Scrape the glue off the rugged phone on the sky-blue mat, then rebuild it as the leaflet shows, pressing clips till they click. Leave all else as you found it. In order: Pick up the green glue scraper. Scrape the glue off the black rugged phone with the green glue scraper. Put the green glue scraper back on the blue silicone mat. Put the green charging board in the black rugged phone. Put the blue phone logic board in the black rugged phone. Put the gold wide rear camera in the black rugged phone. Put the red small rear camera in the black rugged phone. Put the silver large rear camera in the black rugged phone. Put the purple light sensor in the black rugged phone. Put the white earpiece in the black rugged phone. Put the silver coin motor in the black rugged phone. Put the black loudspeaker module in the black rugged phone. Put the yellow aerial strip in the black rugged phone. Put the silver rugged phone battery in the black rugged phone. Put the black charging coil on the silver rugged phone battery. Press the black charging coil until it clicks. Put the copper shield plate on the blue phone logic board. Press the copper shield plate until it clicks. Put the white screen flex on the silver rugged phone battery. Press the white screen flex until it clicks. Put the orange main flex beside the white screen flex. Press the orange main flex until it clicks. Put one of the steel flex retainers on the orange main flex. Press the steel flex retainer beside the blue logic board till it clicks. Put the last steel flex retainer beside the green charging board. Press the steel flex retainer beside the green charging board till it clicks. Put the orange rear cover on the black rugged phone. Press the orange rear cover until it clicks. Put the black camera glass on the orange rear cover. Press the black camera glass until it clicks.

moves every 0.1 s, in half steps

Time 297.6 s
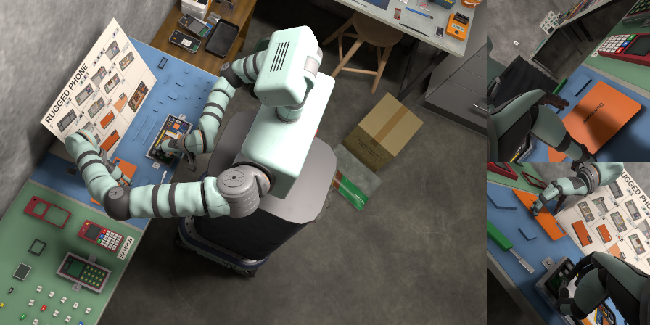C567 R496869400496600501404496529009t514524591i515556592m505536562e548832462 L453868374500600500408500539080t513511603i518413605m503410605e468792334

hold
hold
R501500502
R501502502
R503504501
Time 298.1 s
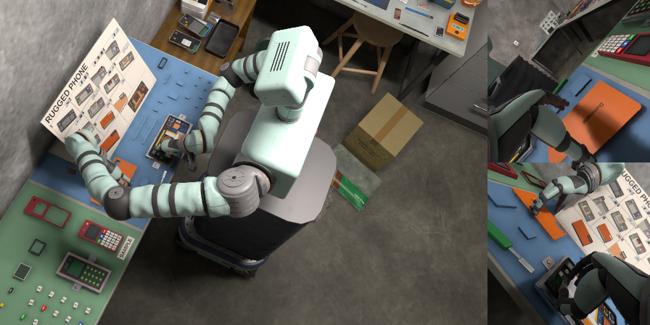C567 R495870400496600501404496529009t514524591i515556592m505536562e548832463 L453868374500600500408500539080t513511603i518413605m503410605e468792334

R503506501500502500500
R503504501
R503502501
R503500501498506501500
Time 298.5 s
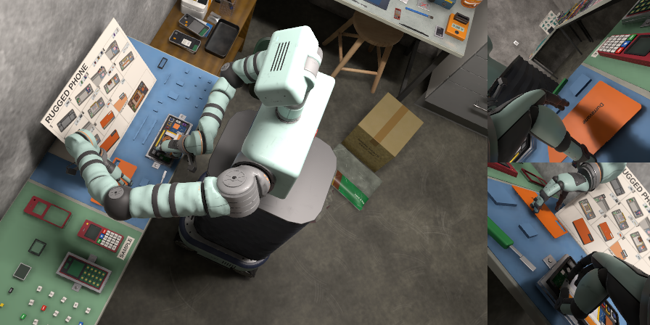C567 R496871401496600501405496530009t514525590i515556592m505536562e548832462 L453868374500600500408500539080t513511603i518413605m503410605e468792334

R503500501501512502500
R502500499501514502500t501499500
R502500499500514500500
R503500501500514500500e504506485
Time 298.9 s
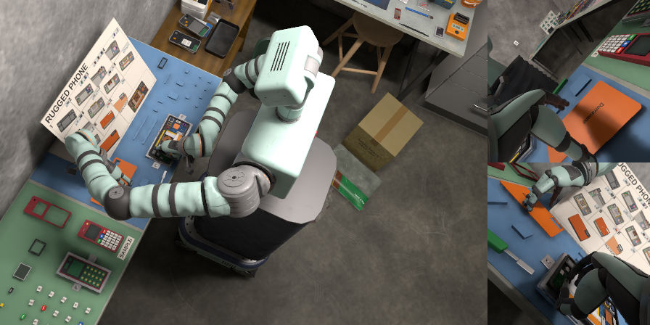C567 R496871400496600502409496540009t514525590i515556592m505536562e550835458 L453868374500600500408500539080t513511603i518413605m503410605e468792334

R503500501500512500500t501499501
R503498501500508500500
hold
R502496499
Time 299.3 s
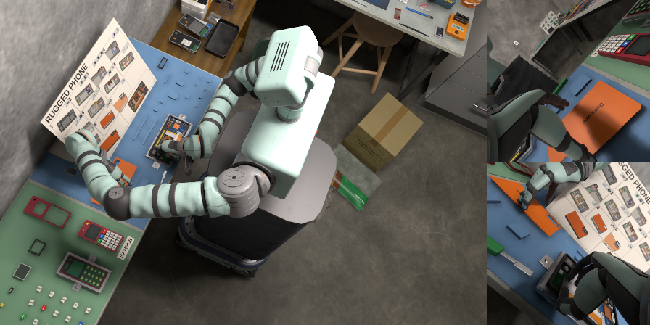C567 R496871401497600502411496545009t515525590i515556592m505536562e551836457 L453868374500600500408500539080t513511603i518413605m503410605e468792334

R502494499
R503488501t500499501
R501486502
R503490501t499500500
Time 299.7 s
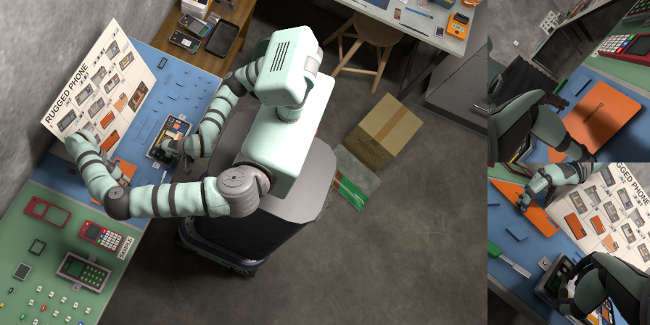C567 R495870400497600502411496545010t515524591i515556592m505536562e551836456 L453868374500600500408500539080t513511603i518413605m503410605e468792334

R503494501
hold
hold
R503490501 L503490501
R503480503 L503486501
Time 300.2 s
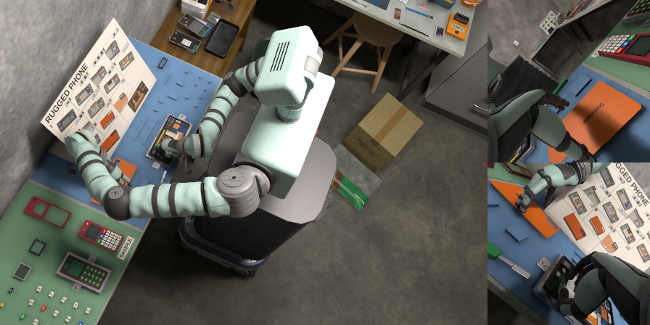C567 R496869401497600502411496545010t514524591i515556592m505536562e551836456 L453868374500600500408500540080t513511603i518413605m503410605e468791333

R505466517500494500500
R508458534500488500500 L503498503
R510462559500480500500e497480580 L503502503
R514474583500472500500e497458619 L503504503
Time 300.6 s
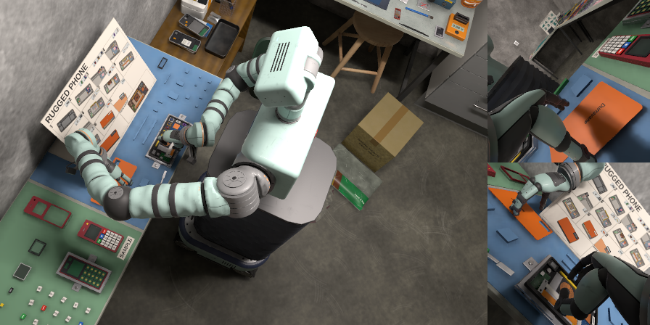C567 R497861408496600501407496536010t514524591i515556592m505536562e552835465 L453867375500600500408500539080t513511603i518413605m503410605e468791334

R516488598499462498500e504432646 L503504501
R518494603501452497500e517408656 L503500501
R519496605500444496500e533390651
R519498605500440496500e550380635
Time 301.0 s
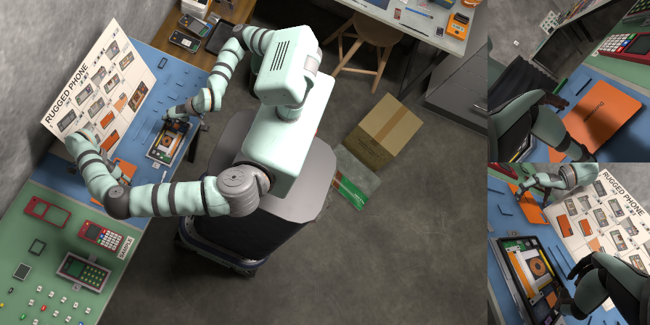C567 R500860427497600501400497508010t514524591i515556592m505536562e557816497 L453868375500600500408500539080t513511603i518413605m503410605e468792334

R517498606500442496500
R517496604499448498500
R516496598499460498500
R513496586499470498500
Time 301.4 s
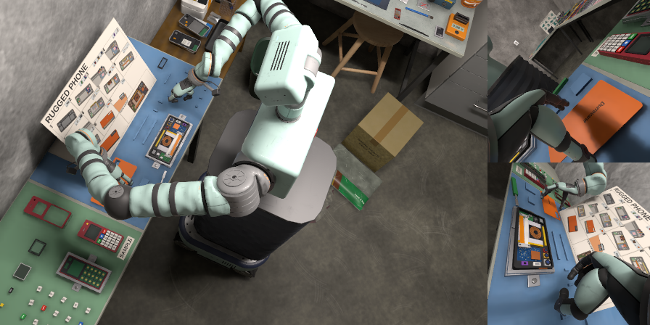C567 R505860452499600500406499465010t514524591i515556592m505536562e570793515 L453868375500600500408500539080t513511603i518413605m503410605e468792334

R509496561499480498500
R507498536500488500500
R503498516502494499500
hold
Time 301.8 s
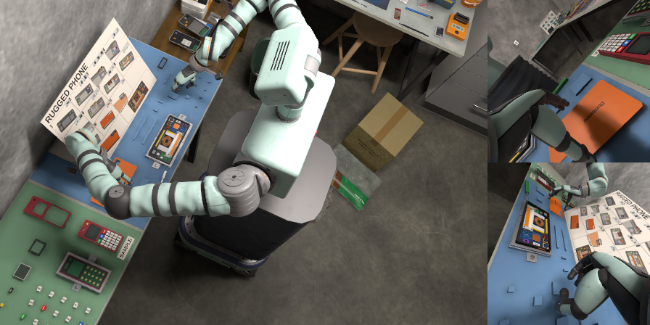C567 R506860461499600500411499455010t514524591i515556592m505536562e575785519 L453868375500600500408500539080t513511603i518413605m503410605e468792334

R502498499500500500500
hold
hold
R501496497
hold
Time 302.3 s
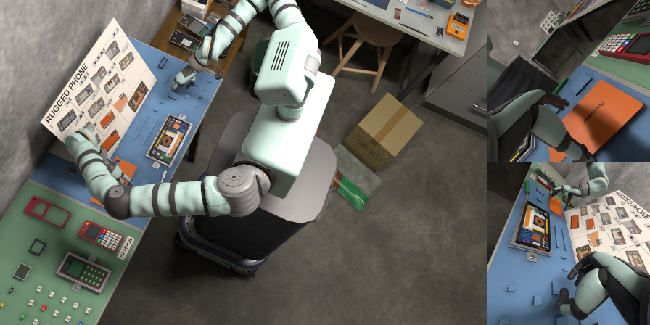C567 R506860461500600500411500455010t514524591i515556592m505536562e575785519 L453868375500600500408500539080t513511603i518413605m503410605e468792334

L501498497
L500500496
L501504493
L500508491
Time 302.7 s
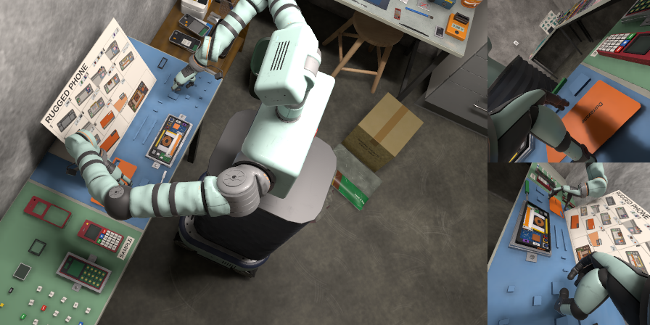C567 R506860461500600500411500455010t514524591i515556592m505536562e575785519 L453869374500600500408500539080t513511603i518413605m503410605e468792334

L499510494501500502500
L500512496
L501510497
L502506499
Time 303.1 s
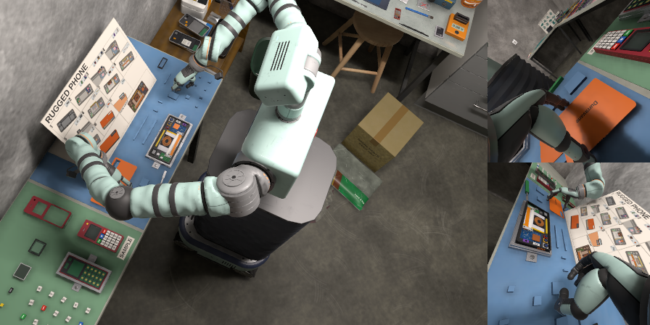C567 R506860461500600500411500455010t514524591i515556592m505536562e575785519 L452872374500600500408500539080t513511603i518413605m503410605e469794334

hold
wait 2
Lt501500500m500505501
Lt502494502i501501501
Lt502492502i501501500m500505500
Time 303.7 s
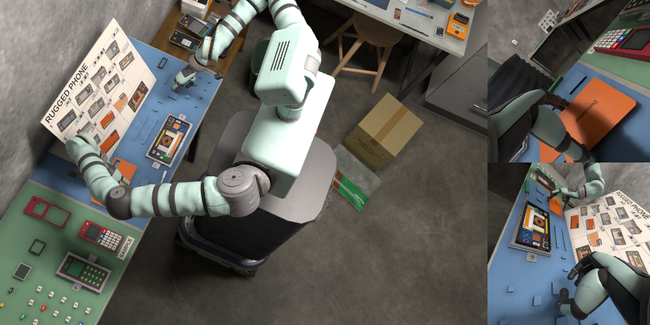C567 R506860461500600500411500455010t514524591i515556592m505536562e575785519 L452872374500600500408500539080t513510604i518413605m503414606e469794334

Lm500505501
Lt501494501i500504501m500505500
Lt501490501i499505501
Lt501490502
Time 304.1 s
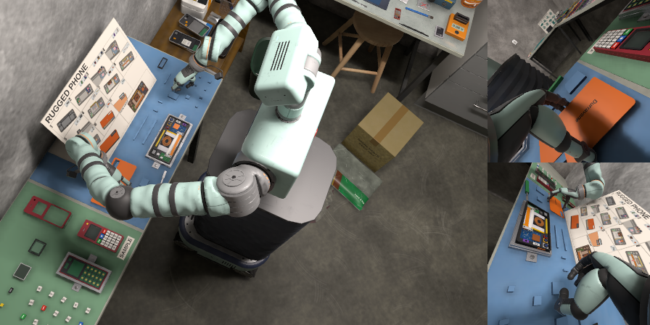C567 R506860461500600500411500455010t514524591i515556592m505536562e575785519 L452872374500600500408500539079t515506604i519414605m503415606e469794334

Li499505501
Lt499490501i500505501
hold
hold
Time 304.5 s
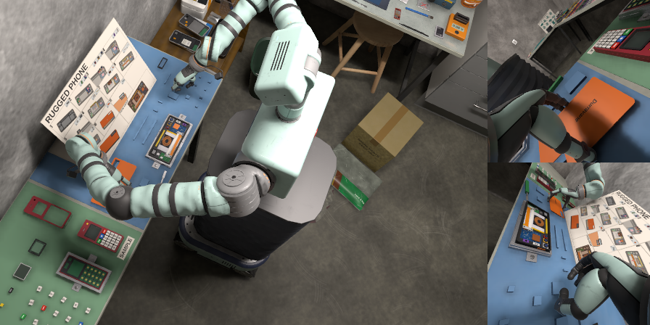C567 R506860461500600500411500455010t514524591i515556592m505536562e575785519 L452872374500600500408500539078t515505604i518415605m503415606e469794334

L502490499
L504480500
L513468510
L525458522
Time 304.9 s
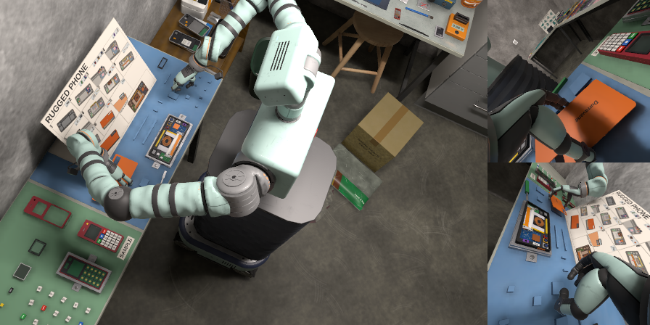C567 R506860461500600500411500455010t514524591i515556592m505536562e575785519 L454868375499600500408499540077t515505604i518415605m503415606e468792333

L543462538
L559474555e503510516
L571486568
L574494570
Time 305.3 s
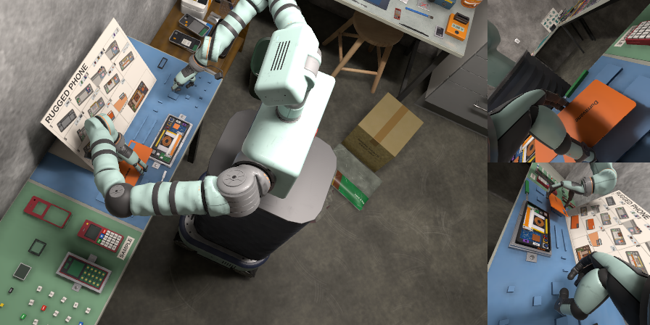C567 R506860461500600500411500455010t514524591i515556592m505536562e575784519 L465863386499600500408499540077t515505604i518415605m503415606e469793335

L575498572
L577498571
L577498571
L574498570
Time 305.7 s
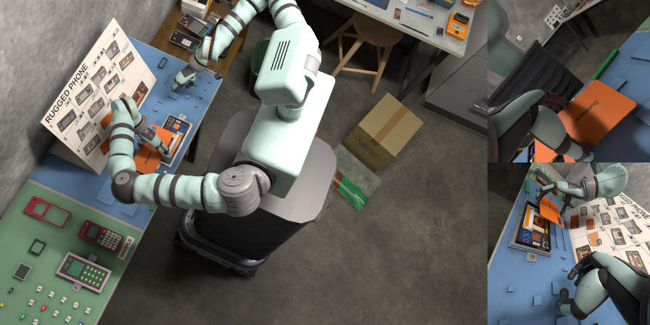C567 R506860461500600500411500455010t514524591i515556592m505536562e575784518 L482863402499600500408500540077t515505604i518415605m503415606e471798346

L568502566
L560508559
L543510540
L527510521
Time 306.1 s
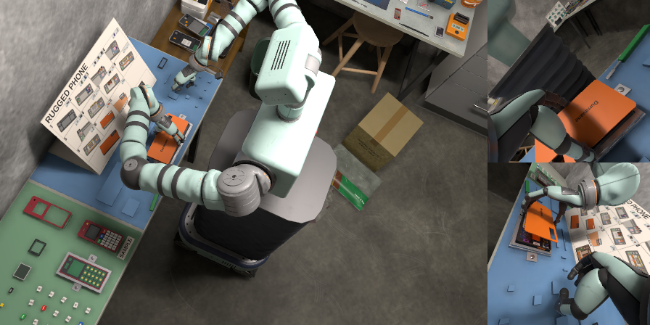C567 R506860461500600500411500455010t514524591i515556592m505536562e575784519 L495866415500600500408500540077t515505604i518415605m503415606e476802357

L514506507
L504500500
hold
hold
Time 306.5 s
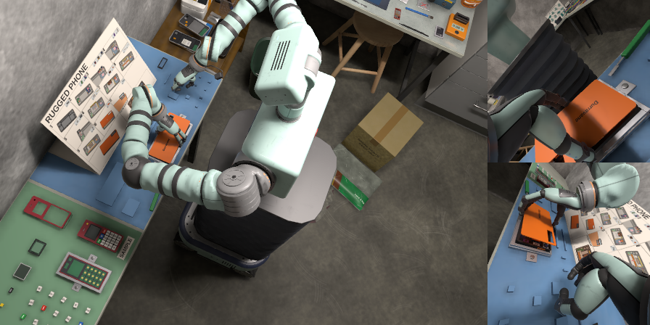C567 R506860461500600500411500455010t514524591i515556592m505536562e574784518 L496866416500600500408500539077t515505604i518415605m503415606e477803359

L502500499494502502500
L500502500488502503500
L501504502486502504500
L500506500489502505500
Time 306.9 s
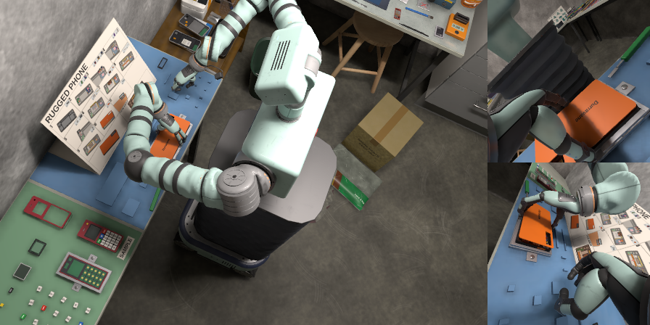C567 R506860461500600500411500455010t514524591i515556592m505536562e575784519 L496867416498600493409501541077t515505604i518415605m503415606e478802363

L499506498493500505500
L503504497
L501502497500500500500
hold
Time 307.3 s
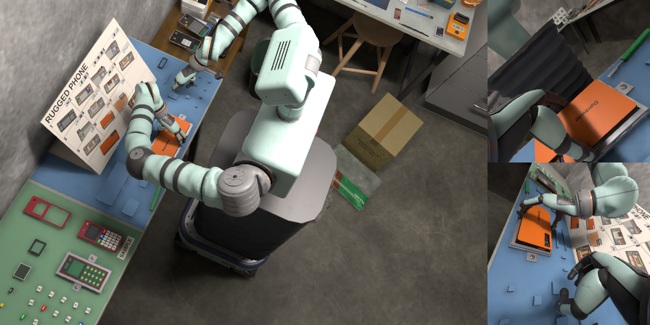C567 R506860461500600500411500455010t514524591i515556592m505536562e574785518 L496869416496599490409501541078t514505604i518414605m503415606e479802365

hold
Lt500493501i500504501m500503500
Lt500498500i500501500m500501500
Lt500501500i500499500m500499500
L501496497t500501500i500499500
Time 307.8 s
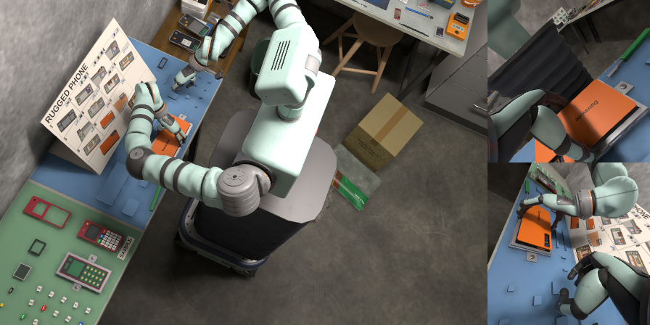C567 R506860461500600500411500455010t514524591i515556592m505536562e574784518 L496869416496599490409501541080t514506604i519413604m503413605e479802365

L501492497t500502500i500499500m500498500
L501488497t500502500i500498500m500498500
L502484495506500498500t500505499i500497499
L502482495511498495500t499503499e492508475
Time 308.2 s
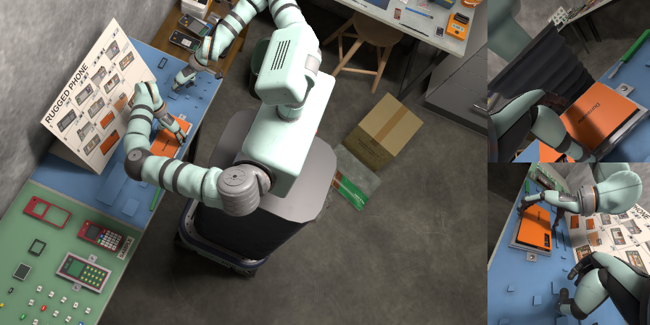C567 R506860461500600500411500455010t514524591i515556592m505536562e575784519 L496867416497600492409501541080t514509604i519411604m503412605e478802364

L502488495514498496500i499500500m500499500
L499494494514498496500t499500500
hold
hold
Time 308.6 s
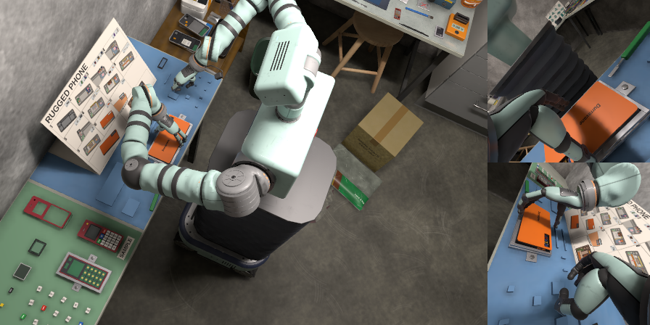C567 R506860461500600500411500455010t514524591i515556592m505536562e575785519 L496866416500600500408500540080t513511603i518410604m503411605e476804358

hold
hold
hold
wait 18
Lt500493501i500507501m500503500
